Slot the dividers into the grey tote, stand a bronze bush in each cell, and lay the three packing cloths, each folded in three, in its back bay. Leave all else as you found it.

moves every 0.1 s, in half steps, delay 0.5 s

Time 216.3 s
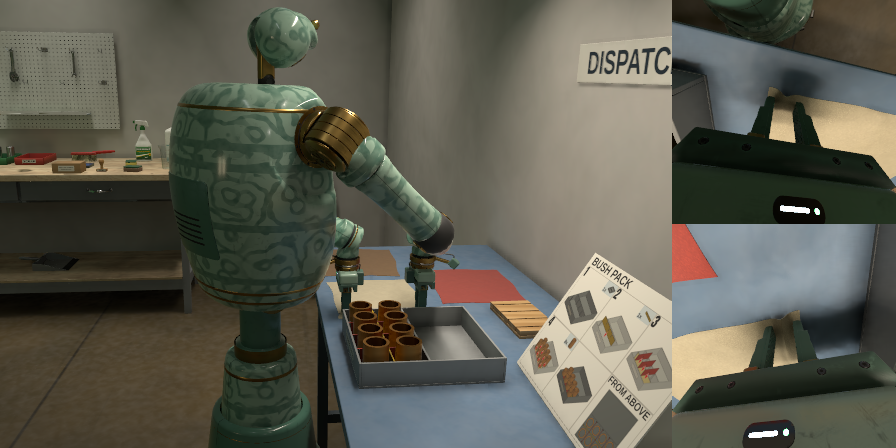C514 R560659634500600500509500400026e554584564 L510659628500600500492500600027e461586678

hold
R501504498500500500497 L498506499500500500496
hold
R501506498500500500497 L497504501
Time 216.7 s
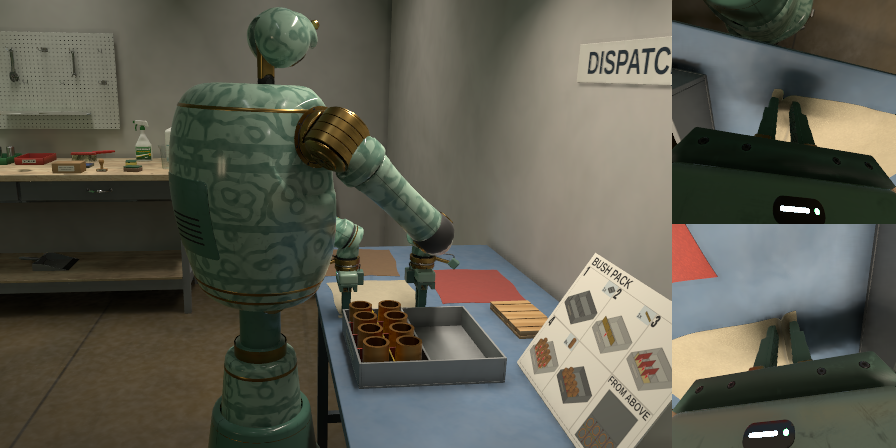C514 R560659634500600500509500400017e554584564 L510659628500600500491500600017e461586678

L497504501499500502497
R499506497498500499505
R501504498 L500506500500500500504
R501504498
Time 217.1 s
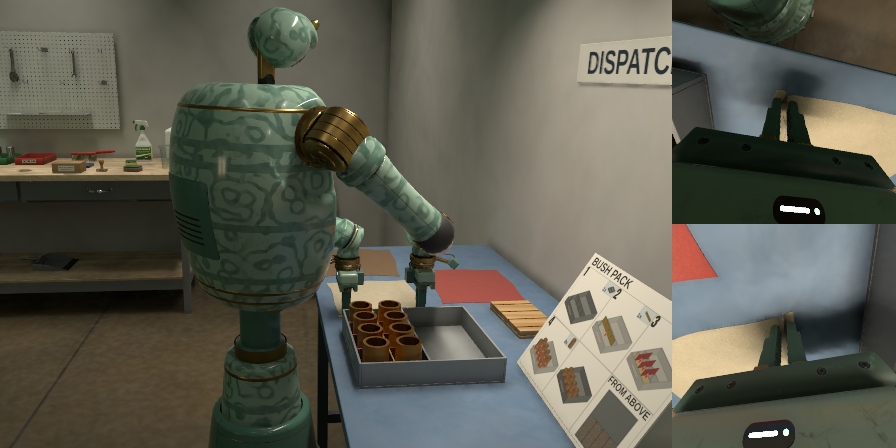C514 R560659634500600500509500400010e554584564 L510659628500600500491500600010e461586678

L497504501
R501506498500500500497 L497504501501500503497
hold
L498506499500500500504
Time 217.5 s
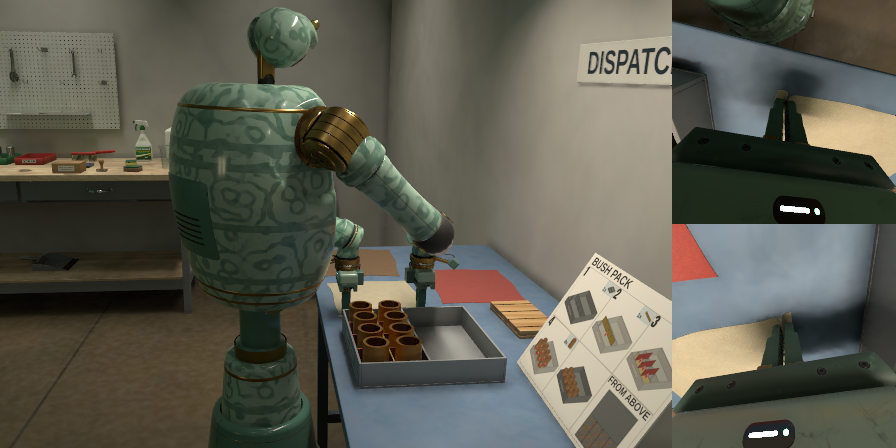C514 R560659634500600500509500400008e554584564 L510659628500600500491500600005e461586678

R501504498500500500504
R501504498500500500495 L499504502500500500495
hold
R502506497
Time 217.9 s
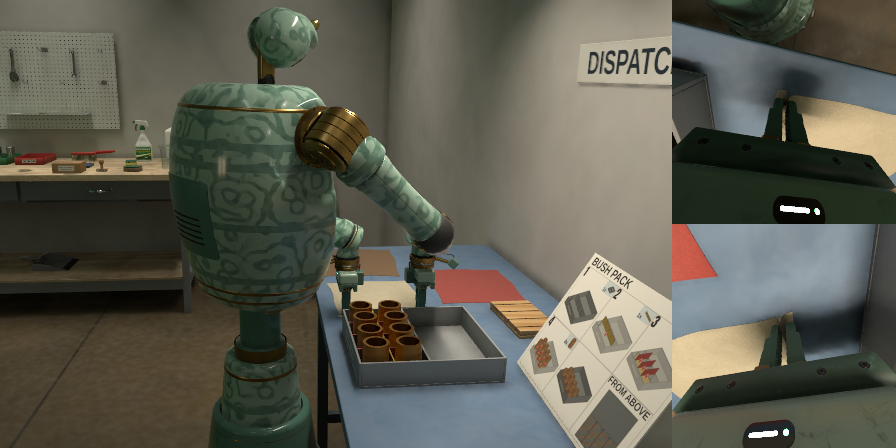C514 R560659634500600500509500400008e554584565 L510659628500600500491500600003e461586678

L497506501
hold
L497504501
hold
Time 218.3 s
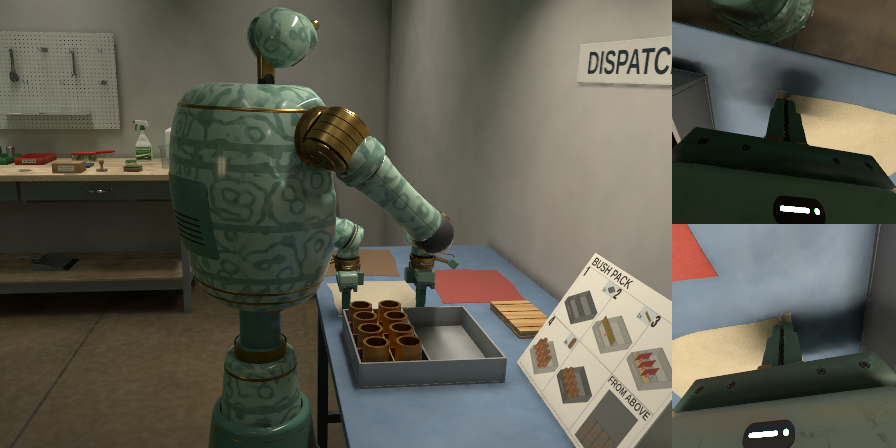C514 R560659634500600500509500400002e554584565 L510659628500600500492500600002e461586678

hold
R501500498 L499500502
R501494498 L498494503
R501482498 L499482506499498502500
R499470502 L499470506
R498460508 L498460511
R499452513 L498454518
R499446521 L498448527
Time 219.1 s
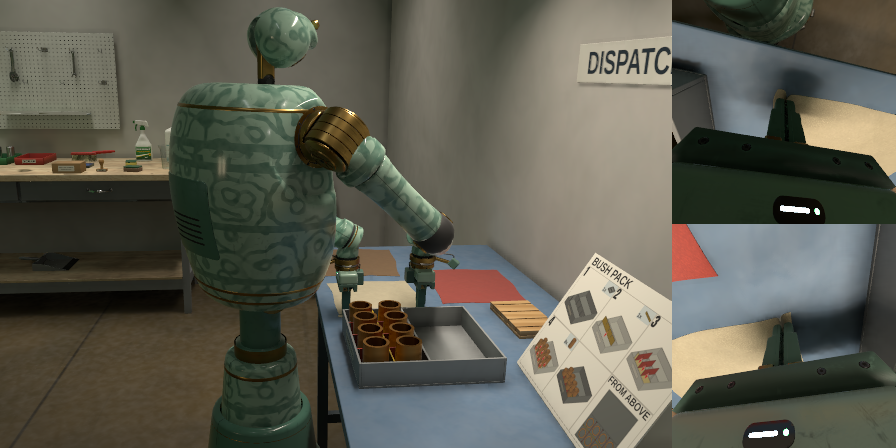C514 R560659634500600500509500400002e555584564 L510659629500600500492500600002e461586679

R500444526 L498446529
R498442529 L497444531
R497442531 L497442531
R497442531 L497442531
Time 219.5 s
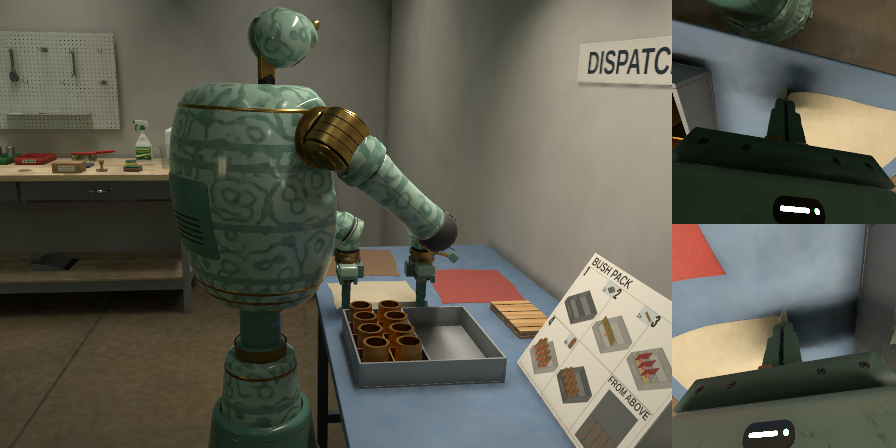C514 R560653635500600500509500400002e556583564 L510653630500600500491500600002e461584681

R497444531 L497444531
R497448528 L498450527
R498456522 L498458522
R500468516 L497470517
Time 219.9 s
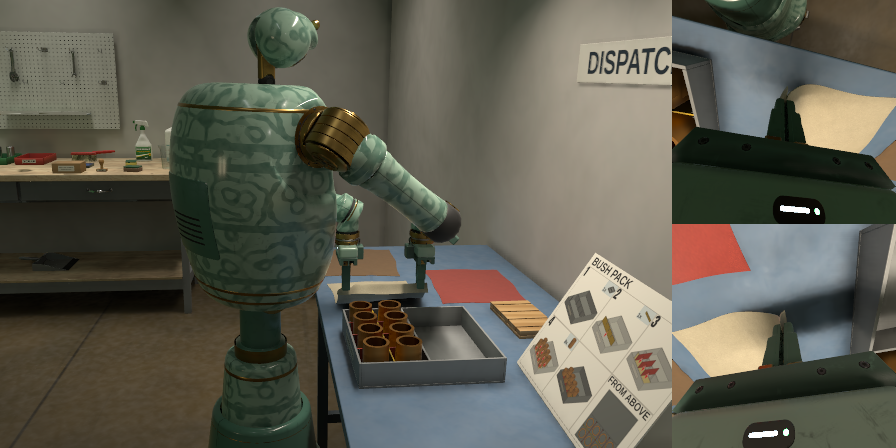C514 R560642640500600500509500400002e558578568 L509642636500600500491500600002e460577688

R498480511 L498480511
R500490504 L500490504
hold
hold
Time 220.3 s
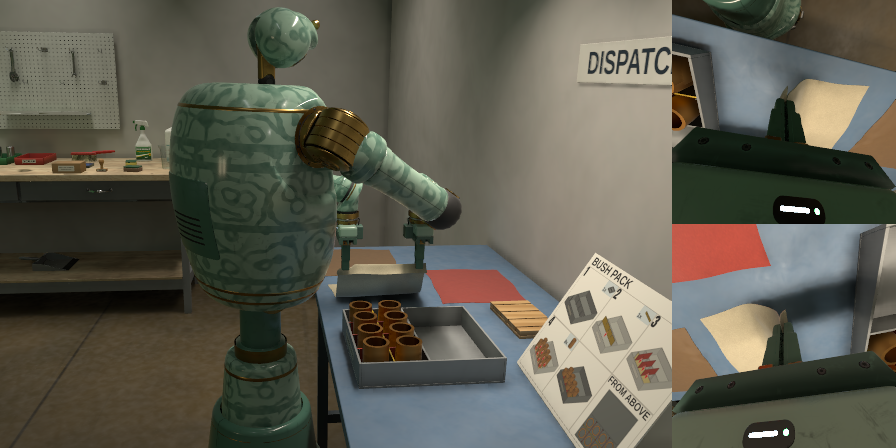C514 R560630646500600500509500400002e559572574 L509630642500600500491500600002e460569694

hold
hold
R500492500 L499492502
R500484500500502500500 L500484504500502500500
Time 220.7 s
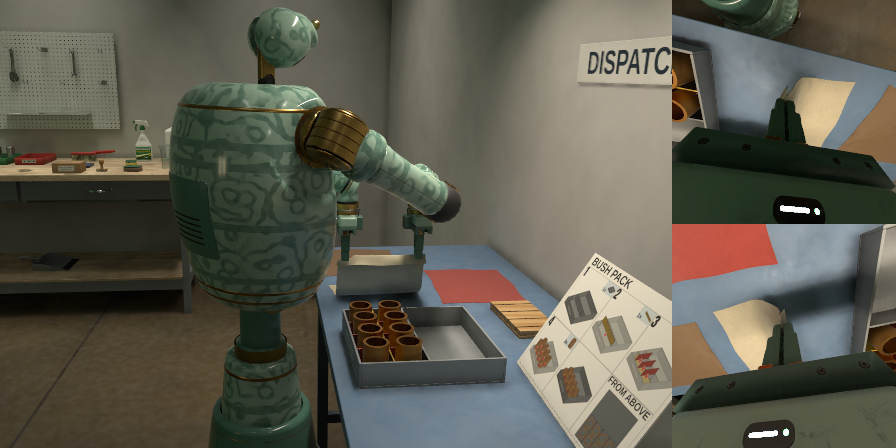C514 R559625649500600500509500400002e560570576 L509625645500600500491500600002e459565697

R502470501500504500500 L500470507502504501500
R501458503499504502500 L503458511502506501500
R502444504500506500500 L503446514499506502500
R502438504500508500500 L502440515499506502500
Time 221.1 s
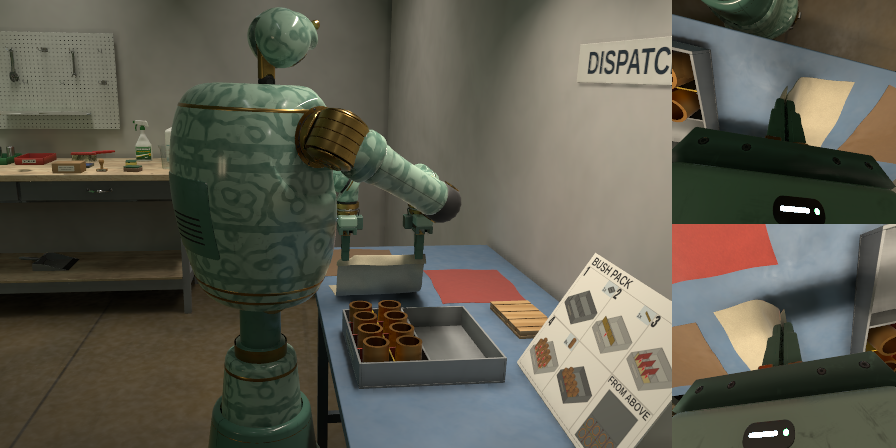C514 R560625649500600500509500400002e560570576 L509625645500600500491500600002e459565697

R503434502500508500500 L502436515500508500500e501460514
R503434502499508502500 L504434516500508500500
R502436504499508502500 L504434516500508500500
R502436504498508499500 L504438516502508501500
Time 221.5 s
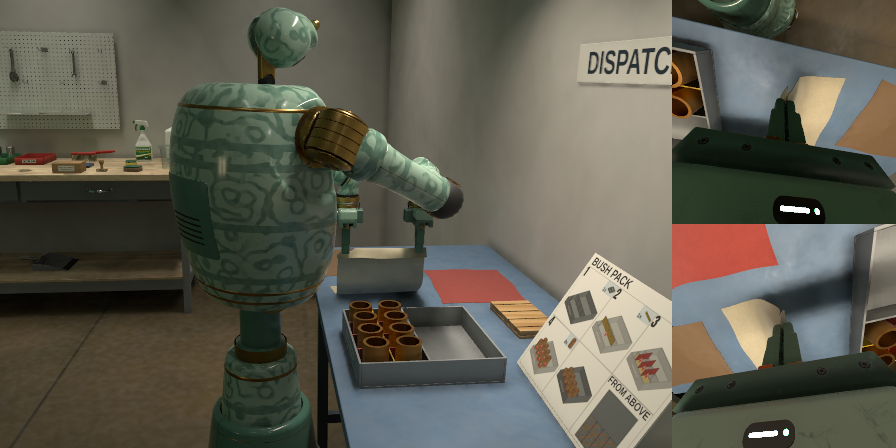C514 R560619649500600500507500400002e561567577 L509619646500600500493500600002e460561698

R502442501500510500500 L507444516502512501500
R502450497500514500500 L508450517500514500500
R502460492500516500500 L510460518500516500500
R500468488500518500500 L513468517500518500500
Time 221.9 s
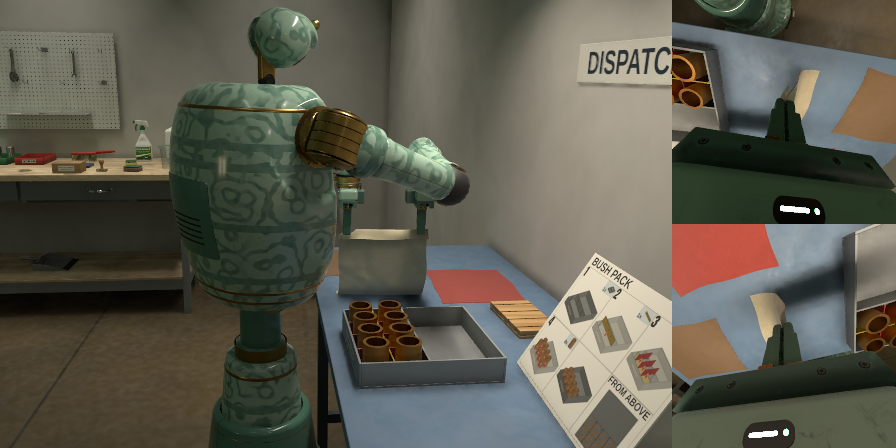C514 R561606650500600500501500400002e564559578 L510606650500600500499500600002e460552702

R499476486499520502500 L516476517500520500500
R498480485499522502500 L517480518500522500500e504500498
R498482485500522500500 L516482517500522500500e504504498
R499482483500522500500 L516484517502522501500
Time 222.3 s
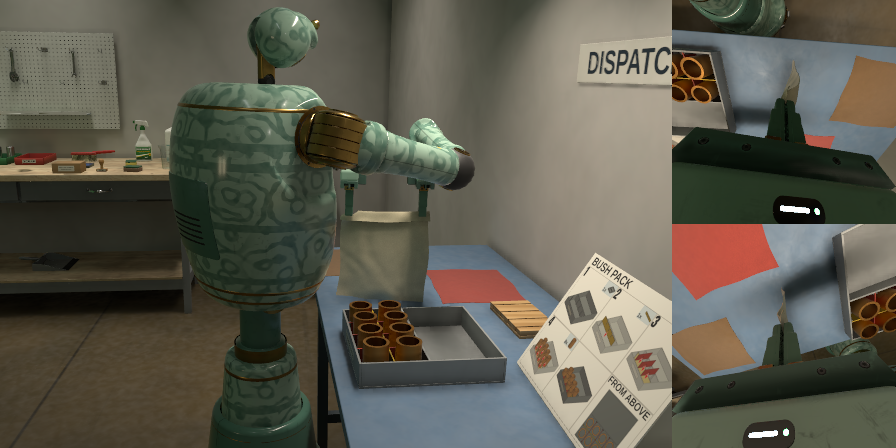C514 R561594650500600500493500400002e567550579 L511594653500600500507500600002e460543704

R499482483500524500500 L516482517503522499500
R500482484500524500500 L517482518501522498500
R499480483500522500500 L517482518500524500500
R499482483499522502500 L516482517500524500500
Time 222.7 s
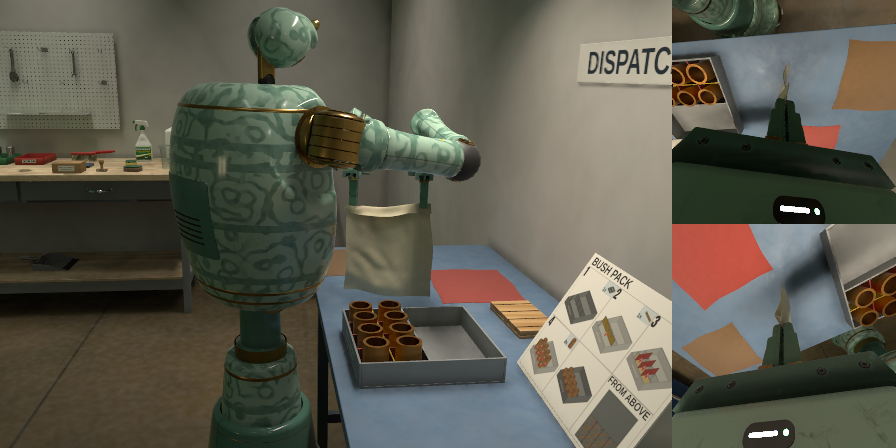C514 R561588647500600500479500402002e569546577 L515588657500600500521500598002e460540704

R499482483499522502500 L516482517500522500500
R499482483499522502500 L516482517500522500500
R499480483500522500500 L517482518501522498500
R499482483500522500500 L515482518501522498500
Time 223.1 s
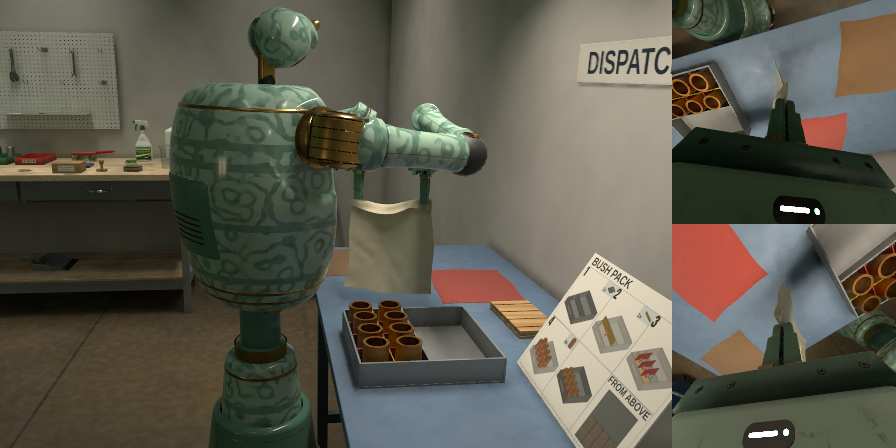C514 R561585644500600500462500407002e572542573 L518585661500600501537499593002e461540703

R499482483500522500500 L515482518500522500500
R499482483500524500500 L517482518500522500500
R498482485500524500500 L518482516500522500500
R499482486499522502500 L516482517501522498500
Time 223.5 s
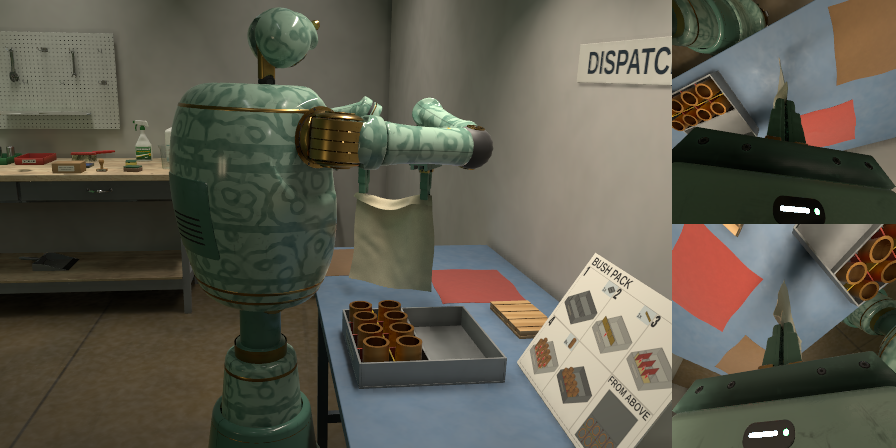C514 R561581641499600500448500415002e574537570 L522581665499600500552500585002e463539703

R499484486499518502500 L512484515501520498500
R498486487498516499500 L511488513500516500500e508506495
R499490490498512499500 L508490510500512500500
R499492495500508500500 L504494505500508500500
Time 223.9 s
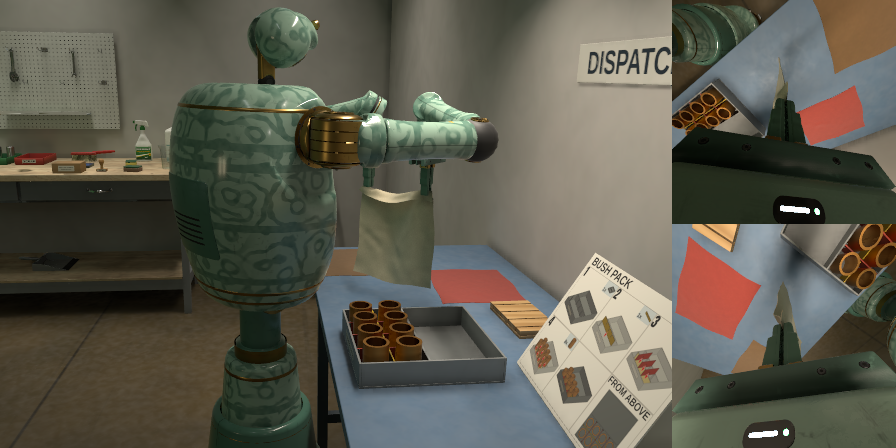C514 R561577637500600500433500426002e575532566 L526577669500600500567500574002e464538702

L502496501
R499498497
hold
L500500500
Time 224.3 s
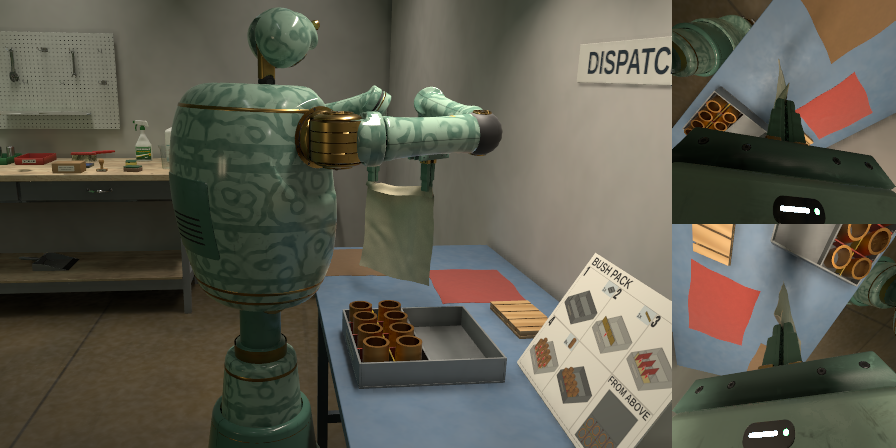C514 R561574634500600500424500436002e576529564 L529574672500600500576500565002e466538701

hold
hold
hold
hold
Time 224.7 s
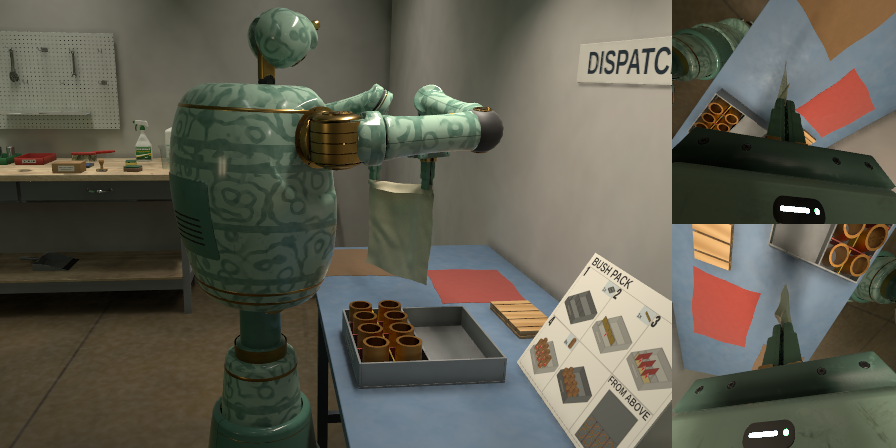C514 R561573633500600500422500437002e576528563 L529573673500600500578500563002e466538701

hold
hold
hold
hold
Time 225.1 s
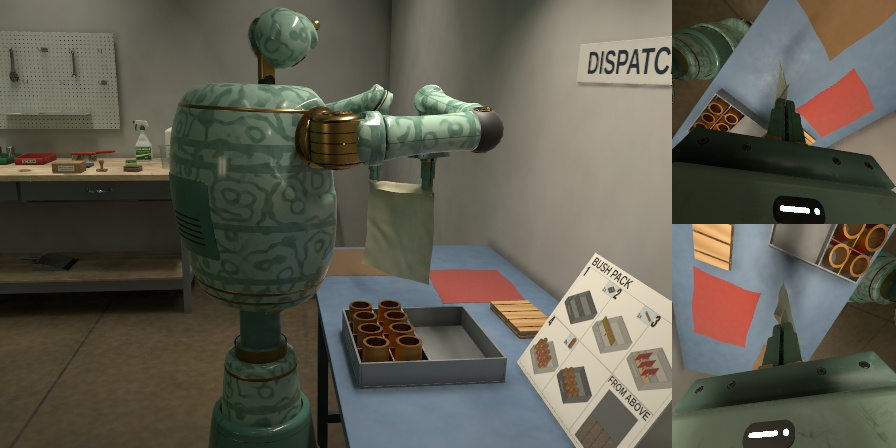C514 R561573633500600500422500437002e576528563 L529573673500600500578500563002e466538701

hold
hold
hold
hold
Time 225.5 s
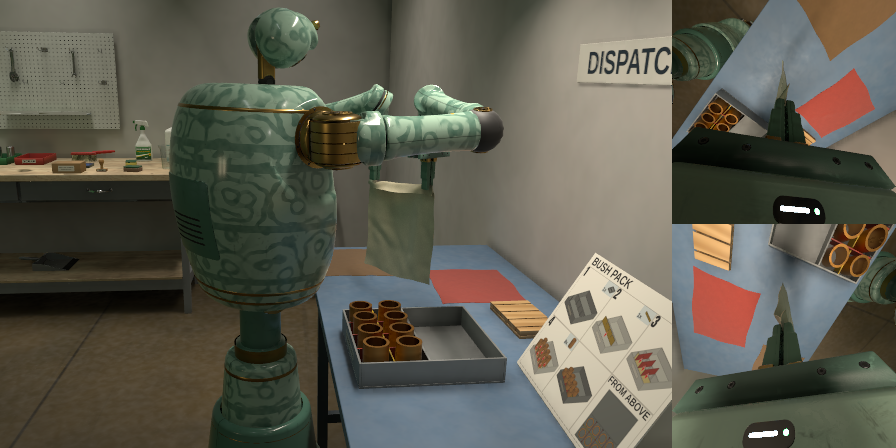C514 R561573633500600500422500437002e576528563 L529573673500600500578500563002e466538701

hold
hold
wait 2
B500499498
B499497489
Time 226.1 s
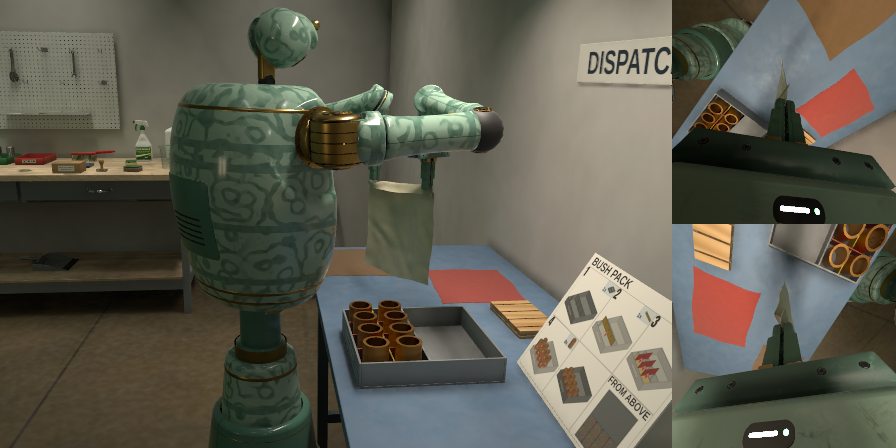C514 R561573633500600500422500437002e576528563 L529573673500600500578500563002e466538701

B498494476
B497491462
B496489450
B494486440
B493484432
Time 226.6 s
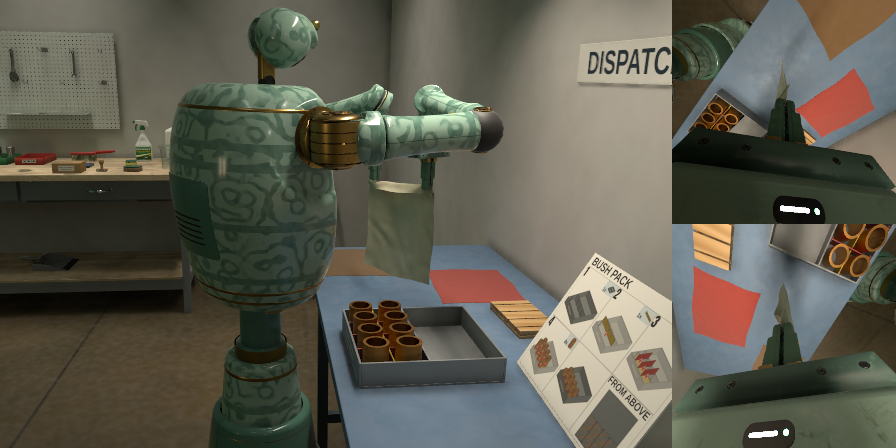C514 R561573633500600500422500437002e576528563 L530573673500600500578500563002e466538701

B493483426
B493482423
B493482424
B493483427
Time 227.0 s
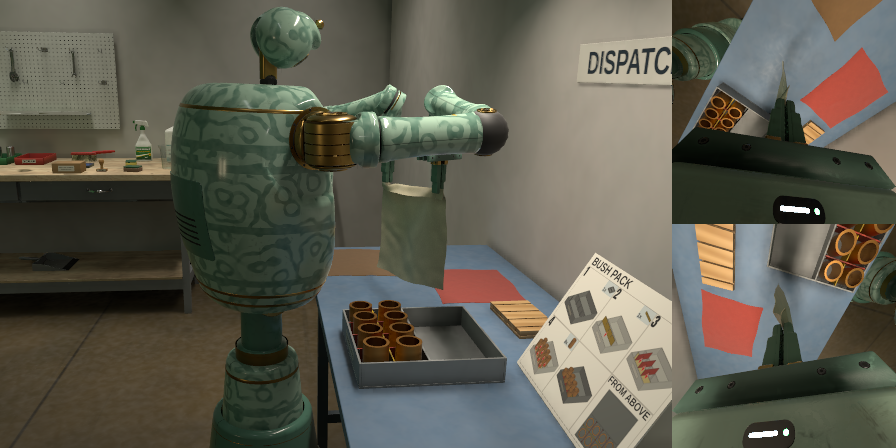C514 R567573619500600500416500446002e575528547 L540573661500600500584500554002e480538696

B494484432
R496498502 B495486440
B495488450
B496491462
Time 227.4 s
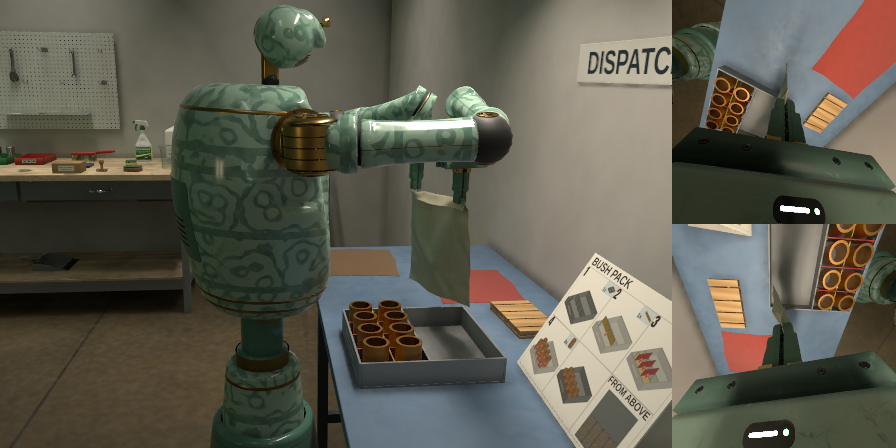C514 R574573587500600500406500465002e567528516 L556573634500600500594500535002e505538681

B498494476
B500498489
hold
hold
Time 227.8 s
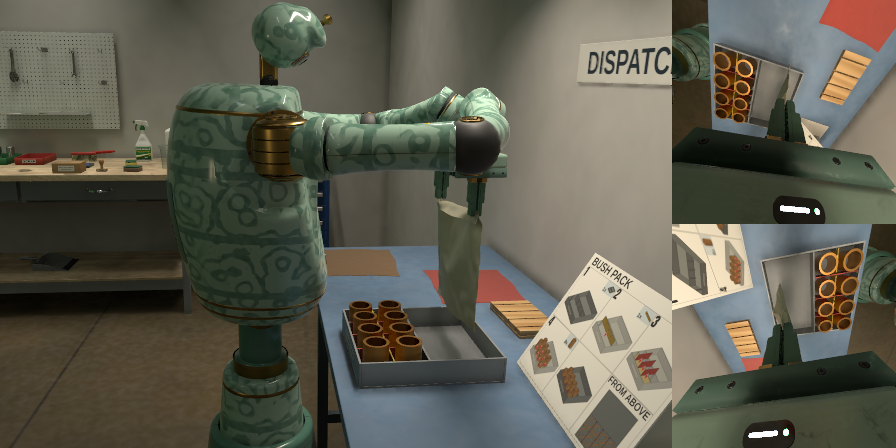C514 R575573557500600500401500484002e553528488 L567573606500600501599500516002e526538662

hold
hold
hold
hold
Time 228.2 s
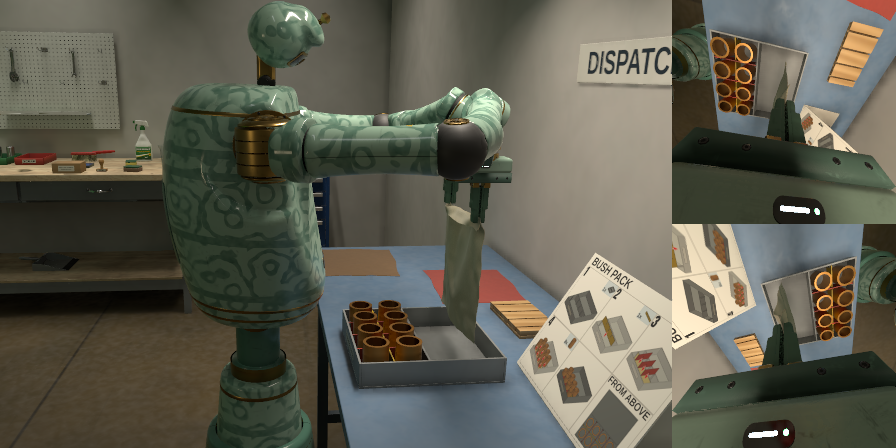C514 R573573545500600500400500492002e546528478 L569573595500600501600500508002e533538654

hold
hold
hold
hold
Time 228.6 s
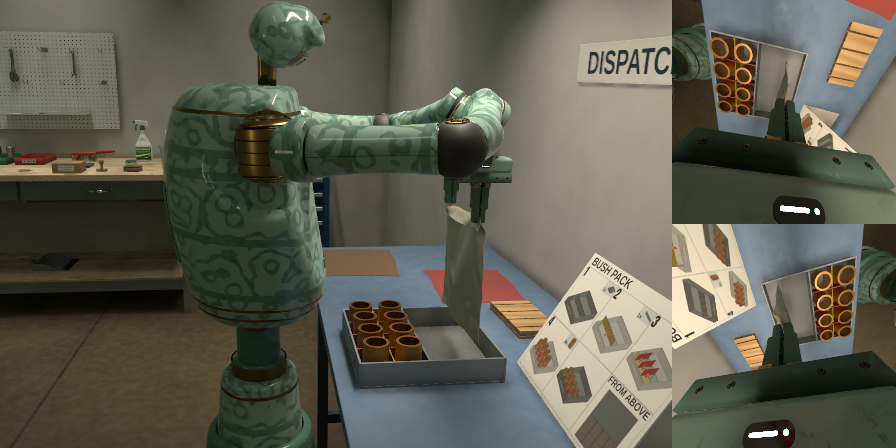C514 R573573545500600500400500492002e547528479 L569573595500600500600500508002e533538654

hold
hold
hold
hold
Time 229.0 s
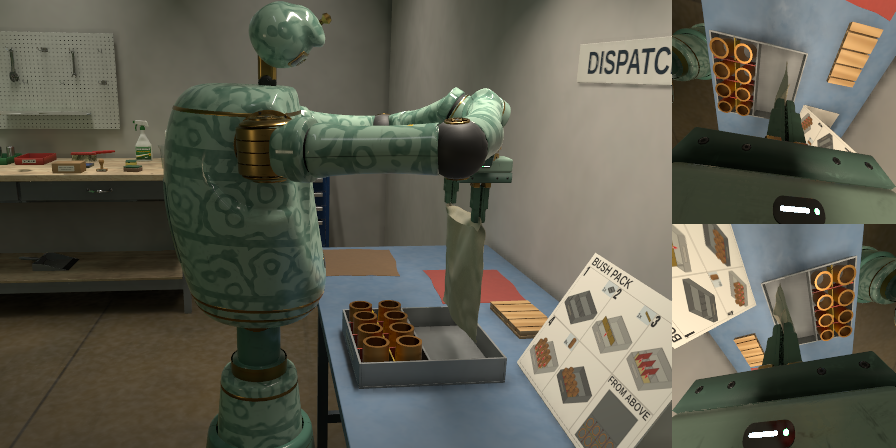C514 R573573545500600500400500492002e547528479 L569573595500600500600500508002e533538654

hold
hold
hold
hold
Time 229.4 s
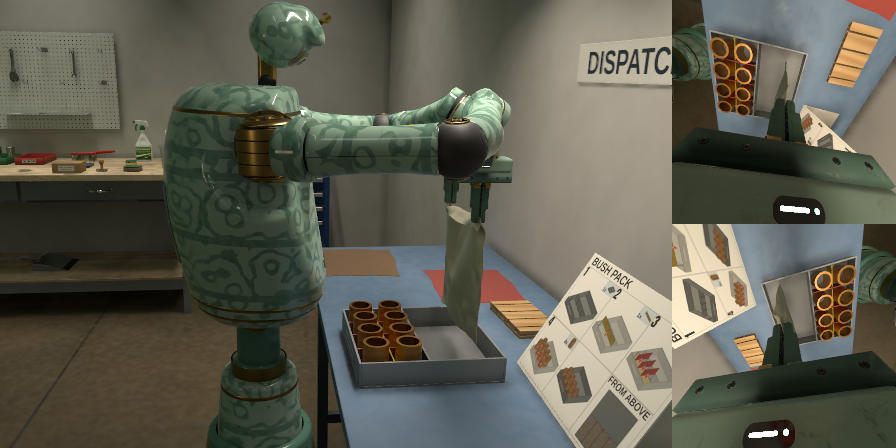C514 R573573545500600500400500492002e547528479 L569573595500600500600500508002e533538654

hold
hold
hold
hold
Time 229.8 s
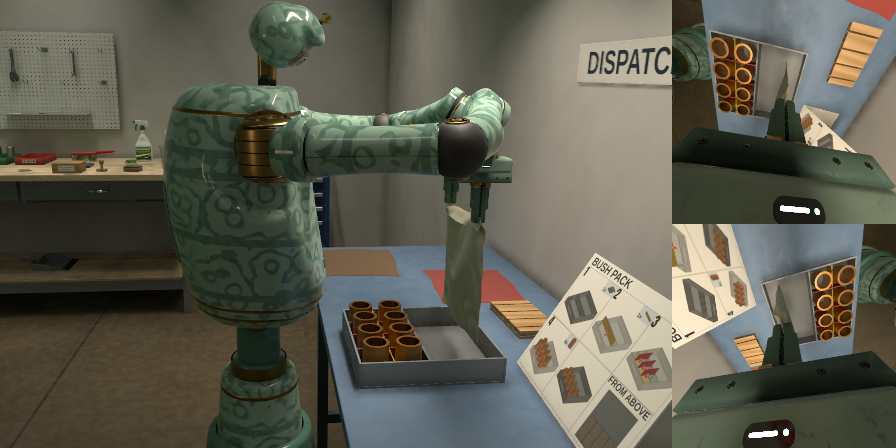C514 R573573545500600500400500492002e547528479 L569573595500600500600500508002e533538654

hold
R502502501 L502502501
R505508503 L502508504
R507516507 L506516506
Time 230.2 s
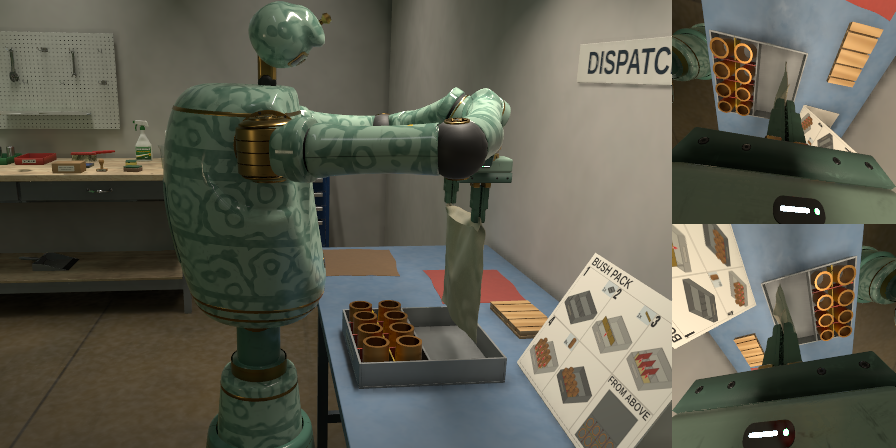C514 R573573545500600500400500492002e547528479 L569573595500600500600500508002e533538654

R513522510500498500500 L509522508500498500500
R515526509 L511526509
R517526510499498497500 L513528510500498500500
R516528508 L514528508
R516528505 L513528506
